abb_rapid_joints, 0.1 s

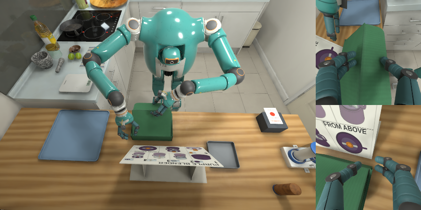R joints 75 58 -61 86 75 -64 118, 615 -214 133, 40 19 -90, 30 -95 -7, 30, tips 0 -24 145, 12 23 147, -12 22 146. L joints 75 38 -58 99 86 -55 67, 465 -90 177, 8 -70 -70, -99 -1 -10, 57, tips 0 38 146, 12 -36 146, -12 -36 147. Torso joints 479. Base. Camera 889 -41 882, -53 -3 -85, -4 100 -1
T_ROB_R: MoveAbsJ [74.7,58.2,-61.1,86.3,75.1,-64.5,118.3], vmax, fine, tool0;
T_ROB_R: g_MoveTo 30.0;
T_ROB_R: Set_thumb [0.0,-24.3,145.4];
T_ROB_R: Set_index [11.5,23.3,146.6];
T_ROB_R: Set_middle [-11.5,22.4,146.4];
T_ROB_L: MoveAbsJ [74.9,38.1,-57.5,98.9,86.0,-55.0,66.9], vmax, fine, tool0;
T_ROB_L: g_MoveTo 56.9;
T_ROB_L: Set_thumb [0.0,37.8,145.6];
T_ROB_L: Set_index [11.5,-36.2,146.1];
T_ROB_L: Set_middle [-11.5,-36.2,146.8];
Set_torso [479.1];
Set_base [0.0,0.0,0.0];

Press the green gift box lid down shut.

T_ROB_R: MoveAbsJ [78.1,50.2,-64.6,78.3,74.3,-66.8,122.8], vmax, fine, tool0;
T_ROB_R: g_MoveTo 29.8;
T_ROB_R: Set_thumb [0.0,-24.0,145.4];
T_ROB_R: Set_index [11.5,23.5,146.5];
T_ROB_R: Set_middle [-11.5,22.7,146.0];
T_ROB_L: MoveAbsJ [74.3,39.3,-60.1,102.7,77.5,-50.6,69.0], vmax, fine, tool0;
T_ROB_L: g_MoveTo 55.2;
T_ROB_L: Set_thumb [0.0,36.8,145.6];
T_ROB_L: Set_index [11.5,-36.2,146.2];
T_ROB_L: Set_middle [-11.5,-34.9,146.8];
Set_base [0.0,-0.2,0.0];
